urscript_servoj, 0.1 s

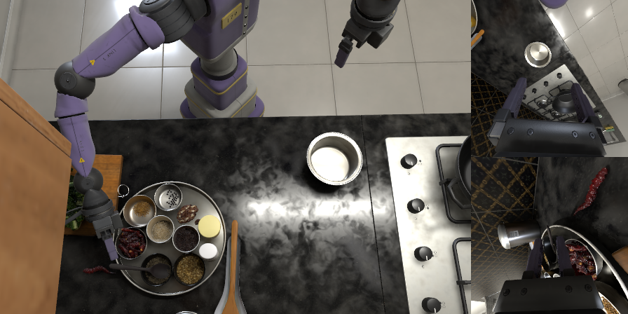R joints -56 65 34 73 -16 4 -6, 247 -596 80, 75 -43 -50, -54 3 -84, 21. L joints 131 -6 -99 31 -57 115 -138, 379 -5 416, 0 0 -100, 0 100 0, 68. Torso joints 472. Camera 522 -465 1084, -22 22 -95, 72 69 0
servoj([-0.9718, 1.1317, 0.5929, 1.2675, -0.2812, 0.0705, -0.1000]) # right
rq_move(177) # right
servoj([2.2839, -0.1052, -1.7311, 0.5467, -1.0030, 2.0152, -2.4132]) # left
rq_move(0) # left
set_torso([0.472])

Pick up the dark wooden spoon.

servoj([-0.7424, 1.1670, 0.4031, 1.1208, -0.2837, 0.1196, -0.1176]) # right
